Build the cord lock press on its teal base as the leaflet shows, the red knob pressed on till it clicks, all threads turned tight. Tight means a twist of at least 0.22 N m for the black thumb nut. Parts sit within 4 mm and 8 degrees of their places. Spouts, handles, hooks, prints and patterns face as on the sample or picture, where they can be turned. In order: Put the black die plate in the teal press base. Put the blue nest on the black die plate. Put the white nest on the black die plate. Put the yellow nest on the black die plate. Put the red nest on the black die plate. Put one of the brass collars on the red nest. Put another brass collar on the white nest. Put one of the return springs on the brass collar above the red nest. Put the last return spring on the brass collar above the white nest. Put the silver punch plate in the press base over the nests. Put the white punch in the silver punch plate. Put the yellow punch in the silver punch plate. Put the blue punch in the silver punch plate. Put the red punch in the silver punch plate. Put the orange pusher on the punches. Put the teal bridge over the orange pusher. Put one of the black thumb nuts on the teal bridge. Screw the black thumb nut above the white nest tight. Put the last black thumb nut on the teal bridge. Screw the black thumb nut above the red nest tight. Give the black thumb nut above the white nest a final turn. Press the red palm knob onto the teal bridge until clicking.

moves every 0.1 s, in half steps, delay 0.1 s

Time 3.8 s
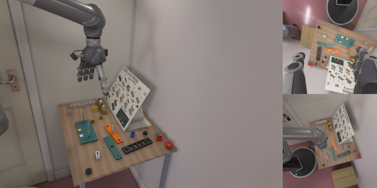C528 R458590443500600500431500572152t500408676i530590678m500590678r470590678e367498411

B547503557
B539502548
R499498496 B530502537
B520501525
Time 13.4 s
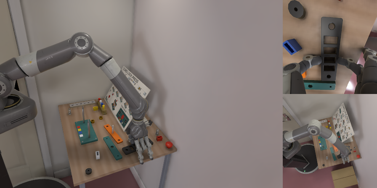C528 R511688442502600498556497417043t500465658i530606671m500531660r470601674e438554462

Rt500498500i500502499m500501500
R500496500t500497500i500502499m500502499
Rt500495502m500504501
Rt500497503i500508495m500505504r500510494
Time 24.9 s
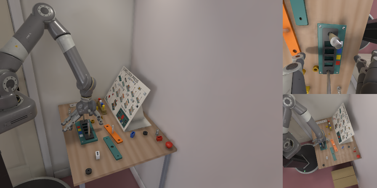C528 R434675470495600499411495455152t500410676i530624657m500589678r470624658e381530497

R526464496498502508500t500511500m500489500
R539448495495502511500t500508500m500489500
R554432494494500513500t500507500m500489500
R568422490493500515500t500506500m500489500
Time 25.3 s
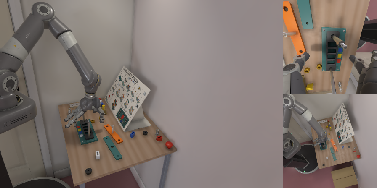C528 R440668470490599497411490456127t500423676i530624657m500573678r470624658e382529496

R578428485493498515500t500506500m500489500
R586444485496494513500t500507499m500488500
R598472487499490510500t500508499m500488500
R607498487505486506500t500508500m500488500
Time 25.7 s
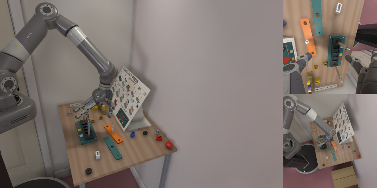C528 R456653467480598493413479455105t500430676i530624657m500559678r470624657e391529493

R610522484510482501500t500509500m500488500
R610536482511478497500t500509500m500488500
R608548483513474493500t500510500m500488500
R604554489515470492500t500510500m500488500
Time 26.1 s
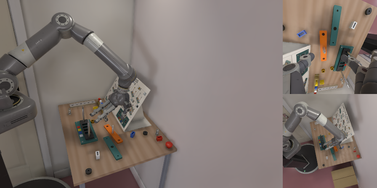C528 R480656464478597495421479442082t500440676i530624657m500545678r470624657e411539487

R597556499516462490500t500509500m500495500
R587556510514456488500t500511500m500495500
R562546522512456489500t500511500m500497500
R538532525507460490500t500512500
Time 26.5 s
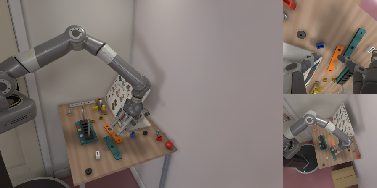C528 R501667463483599499440489421061t500450676i530624657m500535678r470624657e427551479

R521518521505472491500t500512500
R510510514504484493500t500504499i500499501m500492498
R503504505503492497500t500503500i500501499m500499500
R499502502t500505499i500499500m500495499
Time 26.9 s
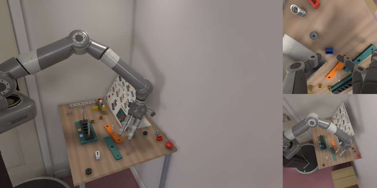C528 R507672468488599500458495409045t500462676i530624657m500531678r470624657e430554478

Rt500511498i500494505m500488497r500497503
Rt500503500i500501499m500503500r500500499
Rr500501499
R498508499t500497501m500509502
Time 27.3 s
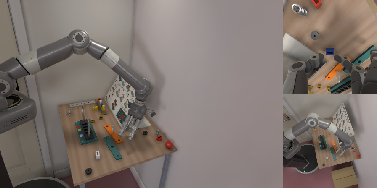C528 R507673468489599501459496409031t500469675i530621660m500523676r470622659e430554478

R496520501
R494530500
R496534501
R498530499
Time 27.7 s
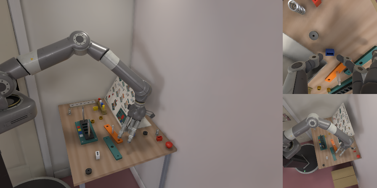C528 R506677468489599501459496409042t500466676i530624657m500531678r470625657e431556478

R500522500t500504500m500496500
R498512499t500505500m500495500
R498506499t500505500
Rt500505500m500495500
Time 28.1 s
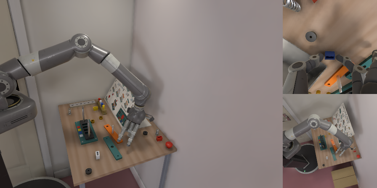C528 R506682468489599501459496409037t500469676i530624657m500529678r470625657e432559478

Rt500505500m500495500
Rt500501500m500499500
Rt500504499i500498502m500493498r500498502
Rt500508497i500494505m500487495r500494505
Rt500511496i500493506m500483494r500493506
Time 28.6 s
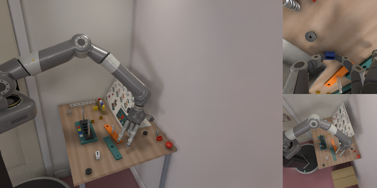C528 R506682468489599501459496409029t500473676i530624658m500525678r470624658e432559478

R500498500i500492506r500493506
R500490500t500511497i500492506m500483495r500492506
R500480500500502500500i500492506r500492506
R502464494499508502500i500492505r500492506
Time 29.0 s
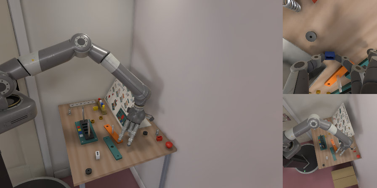C528 R506680468489599501459496409027t500473675i530614665m500524678r470615666e432558478

R500448485499516504500i500492505m500483494r500492505
R488442477496528505500i500492505r500494504
R466442475496538507500i500492505r500497502
R440442485494540506500i500492504r500497502
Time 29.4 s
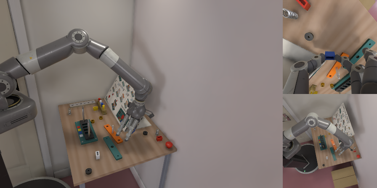C528 R504670464486599501445493417027t500473676i530605671m500524678r470606671e429553478

R419442498493538508500i500493504r500498501
R405444508491532508500i500494503r500499500
R400448513491528508500
R395456515492524506500r500498501
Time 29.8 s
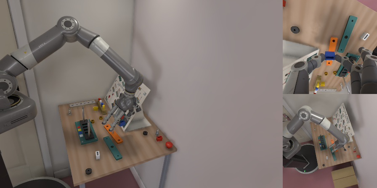C528 R486657464482598501425487435027t500473676i530596676m500524678r470604672e417541482

R393466515492520504500r500496502
R390482510496516501500
R387498507499512497500
R389520507502510494500r500496502
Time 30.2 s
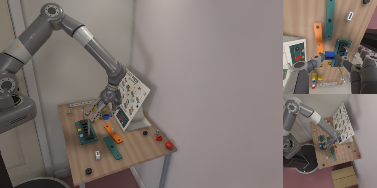C528 R462651466482598500416485448027t500473676i530595676m500524678r470601674e399528487

R396540510502510492500
R412560508505510491500
R425570506505508491500
R448566500504504493500
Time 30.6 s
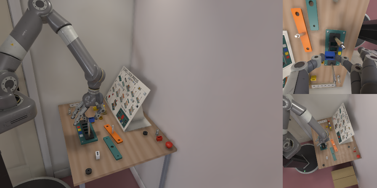C528 R441662468489599504412493454027t500473676i530595676m500524678r470598675e384522488

R469556499504502495500
R488542498
R496526499
R497512501
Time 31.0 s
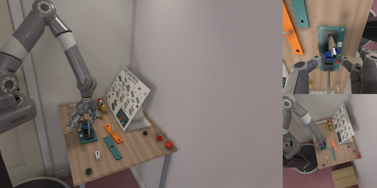C528 R435673468493600506411496455027t500474676i530595676m500524678r470597676e387525490

hold
hold
hold
R502500501
R504504501
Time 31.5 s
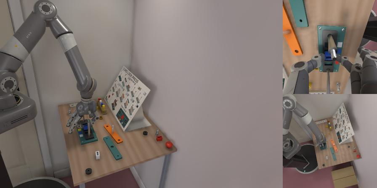C528 R435674468493600506411496455027t500474676i530595676m500524678r470597676e387526491

R504506501499500502500
R502508501
R500508500
R500508500
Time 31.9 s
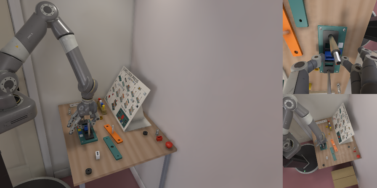C528 R436675469492599506411495455027t500474676i530595676m500524678r470597676e389527492

R500508500
R500508500
R500506500
hold
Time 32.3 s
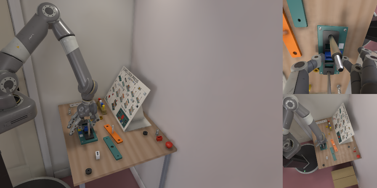C528 R436677469492599506411495455027t500474676i530595676m500524678r470597676e390528492

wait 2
R500502500t500506498m500491497
Rt500501500m500499500
R500502500t500498500m500501500
Rt500497500m500502500
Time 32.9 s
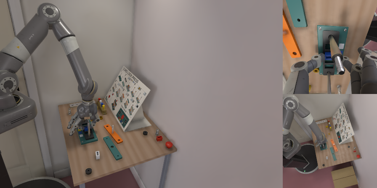C528 R436677469492599506411495455028t500473676i530595676m500525678r470597676e390529492

Rt500496500m500503500
Rt500495500i500508496m500505500r500508496
Ri500517491r500516490
Ri500520488r500516490
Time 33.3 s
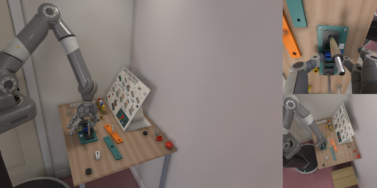C528 R436678469492599506411495455036t500469676i530596676m500528678r470599675e390529493

R500498500i500519487r500515490
R500490500r500513490
R501478498t500499500i500509493m500501500r500509492
R502462494500496500500
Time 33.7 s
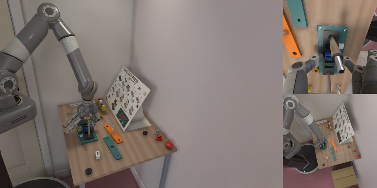C528 R436677469492599506411495455041t500467676i530620661m500531678r470620662e390528492

R505452485500492500500i500503497r500503497
R516460461501480498500r500503497
R528474437499464497500i500503497r500503497
R545490422498450499500i500504496r500503497
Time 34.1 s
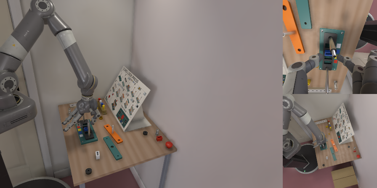C528 R437668464492600506415496448042t500466676i530622660m500532678r470618662e387522487

R555502419498440499500r500503497
R552508422498434499500
R545510430498434499500r500505496
R541512435500434500500r500506495
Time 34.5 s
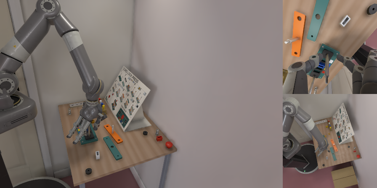C528 R448667447491600501445496417043t500466676i530622660m500532678r470615665e400521477

R538514439500434500500
R536514440500434500500r500505496
R535512442499438502500r500505496
R528510450499446502500r500505496
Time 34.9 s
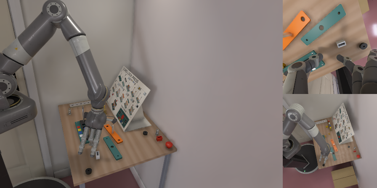C528 R456670433491600497493496400043t500466676i530622660m500532678r470619662e412523467

R523508461499458502500r500503497
R517506474500472500500
R509504484500484500500
R504500493498492499500
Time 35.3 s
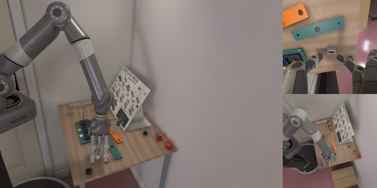C528 R462672424491599494526497404043t500466676i530622660m500532678r470624658e418524460

hold
hold
hold
R497510497
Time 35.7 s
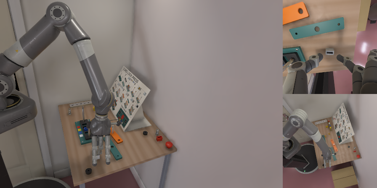C528 R462673423492599493530496405043t500466676i530622660m500532678r470624657e418525460

R495522496
R494532498
R497534497
R499528497
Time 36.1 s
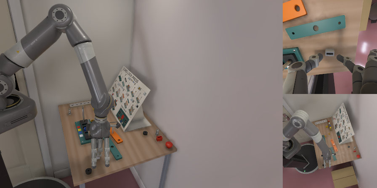C528 R461677423492599493530496405043t500466676i530622660m500532678r470624657e421527460

R500520500t500504500i500503497m500495500
R500512500t500505500
Rt500505500m500495500
R500502500t500505500m500495500
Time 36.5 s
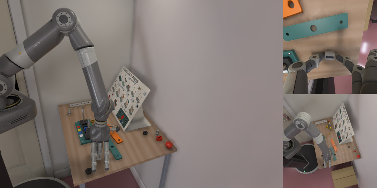C528 R461682422492599493530496405037t500468676i530621660m500529678r470624657e424530459

Rt500505500m500495500
Rt500501500m500499500
Rt500504499i500502498m500493498r500498502
Rt500508497i500498501m500486495r500493506
Rt500511496i500495504m500482493r500493506
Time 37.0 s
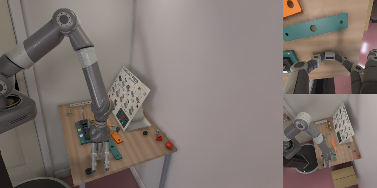C528 R461682422492599493530496405030t500472676i530621661m500525678r470624657e424530459

Ri500493505r500492506
R498490499t500512496i500495504m500483494r500492506
R499478502i500497502r500492506
R500464508500496500500r500492505
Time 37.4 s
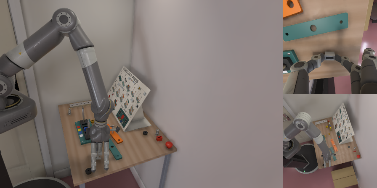C528 R461681422492599493530496405027t500473675i530609669m500524677r470615665e424529459

R500452519500492500500i500499500r500492505
R499452544500480500500i500501499r500492505
R497456570502466501500r500492505
R496466593502454501500
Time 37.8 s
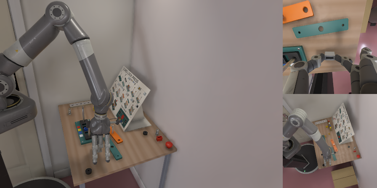C528 R461672427493599493537496407027t500473675i530604673m500524678r470605671e416523461

R494474605503444499500
R487480601501440498500
R479484588501438498500
R472488569503436499500
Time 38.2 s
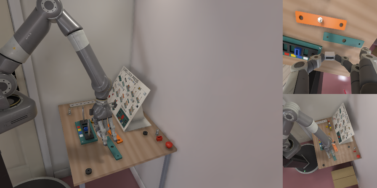C528 R460666449497600491571496429027t500473675i530603673m500524678r470600675e404517467

R467492553503436499500
R465494539503438499500
R462496528500438500500
R459502517500438500500
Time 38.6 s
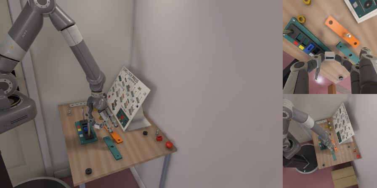C528 R453664461502600492596495471027t500473675i530603673m500524678r470600675e397512465

R459506510500438500500
R459512504500440500500
R460518500498444499500
R468530494497454501500
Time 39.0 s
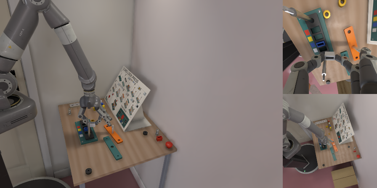C528 R444665464506600494598495519027t500473675i530603673m500524678r470600675e394509461

R477538493497466501500
R488534492500482500500
R497524497500494500500
R498512499
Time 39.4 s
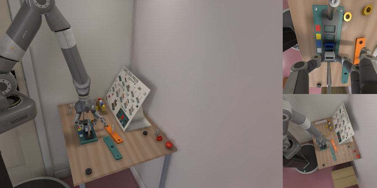C528 R439672463508600494590495544027t500473675i530603673m500524678r470600675e398511461

hold
hold
hold
R501502498
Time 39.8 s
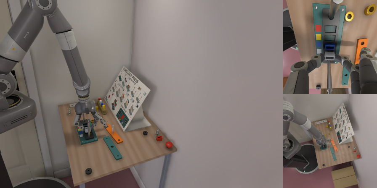C528 R438674463508600494589496545027t500473675i530603673m500524678r470600675e400512462

R501504498501498498500
R501506498
R498506499
R500508500
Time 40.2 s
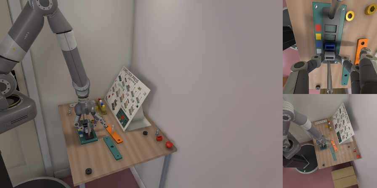C528 R439674462509599494589495545027t500473675i530603673m500524678r470600675e401512461

R500508500
R500508500
R500508500
R500506500
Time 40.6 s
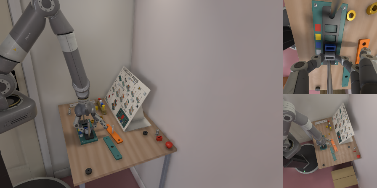C528 R439676462509599494589495545027t500473675i530603673m500524678r470600675e402514462

hold
hold
R500502500t500509497i500504498m500487496
R500504500t500503499i500501499m500496499
Rt500499500i500499500m500501500
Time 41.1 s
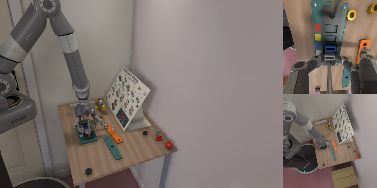C528 R439677462509599494589495545027t500473675i530604673m500524678r470600675e403514462

Rt500498500i500499501m500502500
Rt500497500i500496502m500503500
Rt500496500i500497502m500503500
Rt500495500i500511493m500504500r500512493
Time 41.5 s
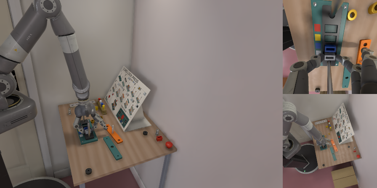C528 R439678462509599494589495545032t500471676i530603673m500527678r470600675e403514463

Ri500515490r500515491
R500498500t500498500i500511492r500514491
R500490500i500512490m500501500r500509493
R500480500t500504500i500512490m500496500r500512490
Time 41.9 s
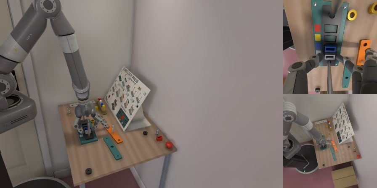C528 R439677462509599494589495545040t500467676i530613666m500530678r470613667e403514462

R501464503500502500500m500495500
R503450509500506500500t500504500m500495500
R511446531501518503500t500500501i500501499m500499500
R519450554503532505500t500503499i500498501m500494498r500499500
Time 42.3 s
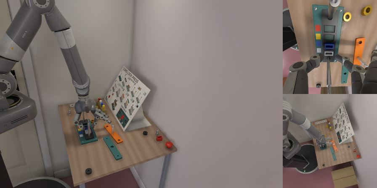C528 R439670463509599495590494543033t500470676i530625657m500526678r470624658e396510460

R528460578502546507500t500503500i500500499m500499500r500500499
R532470594502556507500t500504499i500499501m500495499r500499500
R523482601502560507500t500507498i500497503m500490497r500495504
R512496604501560504500t500501500i500501500m500498500r500501500
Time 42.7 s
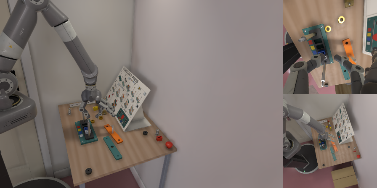C528 R444661479503600495599498511027t500473675i530624657m500523677r470623658e390509466

R497510604500562500500t500499501m500505502r500502499
R482522605501562496500m500507502
R474530605502560494500
R472532602502560494500r500501499
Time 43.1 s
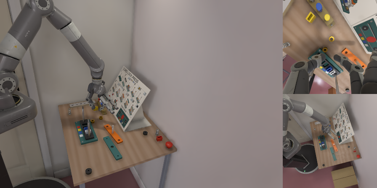C528 R444662502499600495594499465026t500474676i530625657m500523678r470624658e386517481

R471532600504558495500
R471530594504554495500
R476524578502546494500
R481520561502536494500
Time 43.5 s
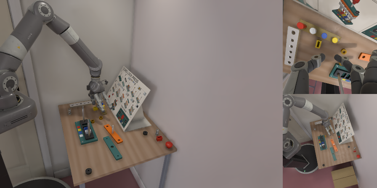C528 R438669524500600496569497428028t500473676i530625657m500524678r470623659e378527496

R487514540503524497500
R493508523503514499500
R497502510
hold
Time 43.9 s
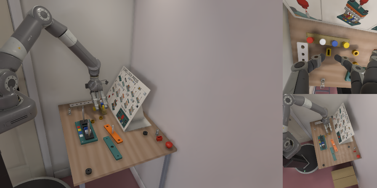C528 R435672534502600496553496415028t500473676i530625657m500524678r470623659e372533503

hold
hold
hold
R500510500
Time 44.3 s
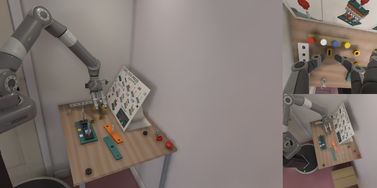C528 R434672534502600496553496415028t500473676i530625657m500524678r470623659e372533503

R500522500
R500532500
R500534500
R500528500
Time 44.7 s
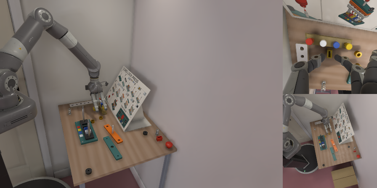C528 R434677534502600496553496415028t500473676i530625657m500524678r470623659e373536504

R500520500t500504500m500496500
R501512498t500505500m500490500
R500506500t500505500m500496500
R500502500t500505500m500495500
